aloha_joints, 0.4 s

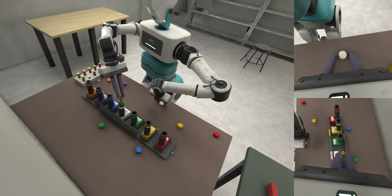R joints 100 -9 -85 53 -73 76 -26, 502 195 211, 1 43 -91, 100 -2 0, 16. L joints 91 70 -112 133 -79 81 -107, 207 248 19, -41 -10 -91, -24 97 0, 51. Torso joints 298. Base. Camera 779 674 747, -50 -51 -70, -77 63 9
[1.589, 1.226, -1.953, 2.323, -1.387, 1.408, -1.869, 0.39, 1.748, -0.165, -1.484, 0.922, -1.276, 1.324, -0.456, 0.13, 0.298, 0.000, 0.000, 0.000]

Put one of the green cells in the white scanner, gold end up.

[1.590, 1.226, -1.953, 2.324, -1.387, 1.408, -1.868, 0.39, 1.702, -0.151, -1.512, 0.958, -1.302, 1.278, -0.450, 0.00, 0.298, 0.000, 0.000, 0.000]
